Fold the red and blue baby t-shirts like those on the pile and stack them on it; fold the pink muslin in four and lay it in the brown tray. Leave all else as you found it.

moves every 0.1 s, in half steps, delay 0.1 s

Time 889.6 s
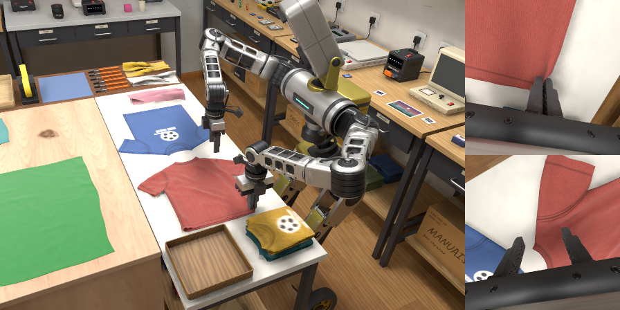C536 R493713554500600501527501404059e485641624 L527729492500600501590500544003e578657445

hold
hold
hold
hold
hold
R510500499500484500500e501496498
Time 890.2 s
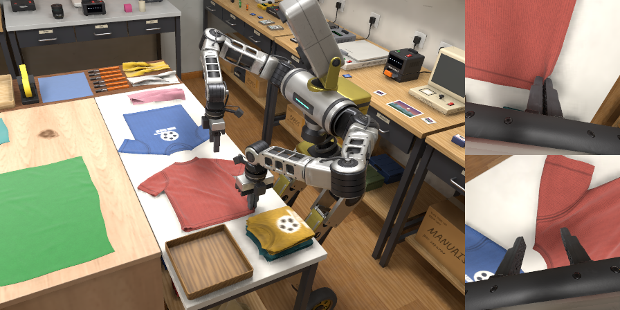C536 R493713554500600501527500404056e485641624 L527729492500600501590500544003e578657445

R519500500500468500495e502494497
R522500500500462500500
R523502498500462500500
R523502498500462500500
R523502498500464500495
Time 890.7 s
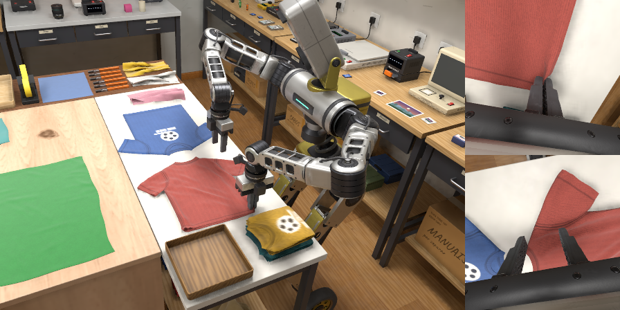C536 R498714554500600501557501418051e485641622 L527729492500600500590500544003e578657445

R523504498498464499500
R521504497498464499497
R522504495500466500500
R522504495500466500500
R521504497500466500500
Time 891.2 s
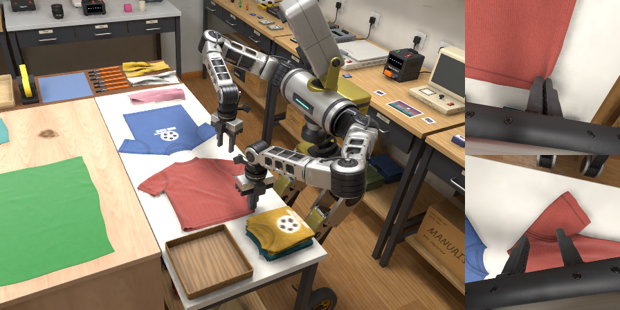C536 R504715553500600500581500441043e485642620 L527729492500600501590500544003e578657445

R521504497500466500495
R520506494500468500500e500496486
R520506494500470500500
R519506496500470500500
R518506495500472500496
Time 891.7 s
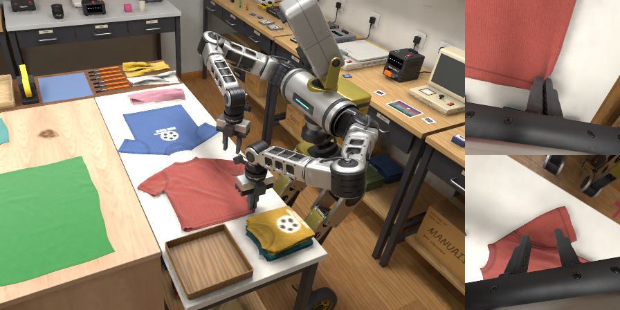C536 R510716552500600500595500468038e484642616 L527729492500600501590500544003e578657445

R516506494500474500500
R516508494498474499500
R517508496498474499500
R517508496500476500497
R515506495500478500500
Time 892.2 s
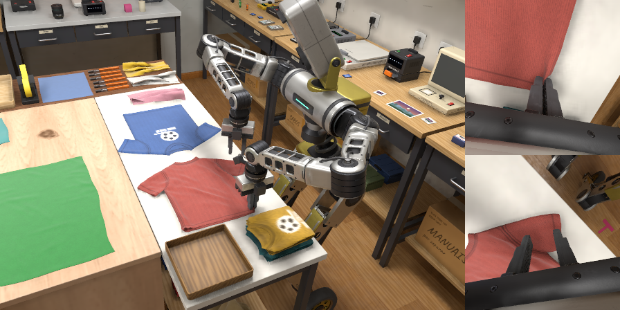C536 R514718550500600500600500492031e484644613 L527729493500600500590500544003e578657445

R513506494500480500500
R512506496500482500500
R509506497500484500500
R507504497500490500500
hold
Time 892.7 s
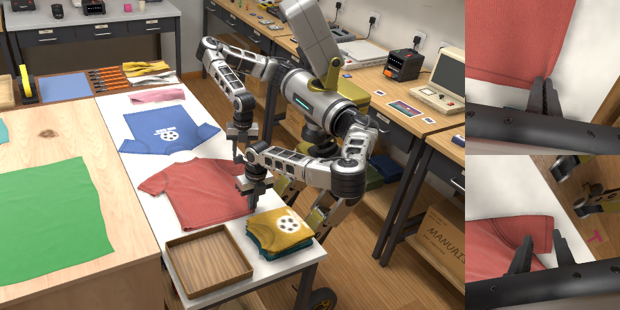C536 R517720549500600500600500507031e484645610 L527729492500600500590500544003e578657445

R500500500
hold
R500500500500500500497 L500500500502500501500
R502508497 L500496500510500506500e522498492
R504516493 L500492500520500510500
R505524489 L500494500523498512500
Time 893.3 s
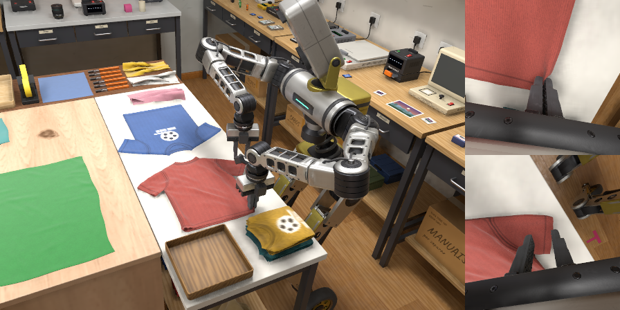C536 R517721549500600500600500508028e483646609 L527728492496600508590500544003e583657443

R505532489 L500496500523498512500
R505536492 L500496500515500507500
R503532495
R501520498
hold
